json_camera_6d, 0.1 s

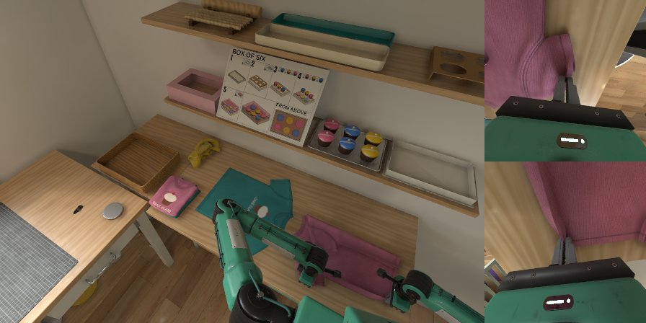R 582 547 954, 0 66 75, 49 -65 58, 3. L 263 486 1009, 1 66 75, -49 65 -57, 5. Base. Camera 1091, 0 -66 -75
{"right": {"position": [0.582, 0.547, 0.954], "rotation": [-0.872, -0.365, 0.327, 0.490, -0.654, 0.576], "gripper": 0.003}, "left": {"position": [0.263, 0.486, 1.009], "rotation": [0.871, 0.366, -0.329, -0.492, 0.654, -0.574], "gripper": 0.005}, "base": [0.000, 0.000, 0.000]}

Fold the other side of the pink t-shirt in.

{"right": {"position": [0.582, 0.547, 0.955], "rotation": [-0.871, -0.366, 0.328, 0.491, -0.654, 0.576], "gripper": 0.001}, "left": {"position": [0.263, 0.487, 1.011], "rotation": [0.871, 0.366, -0.327, -0.490, 0.656, -0.574], "gripper": 0.007}, "base": [0.000, 0.000, 0.000]}
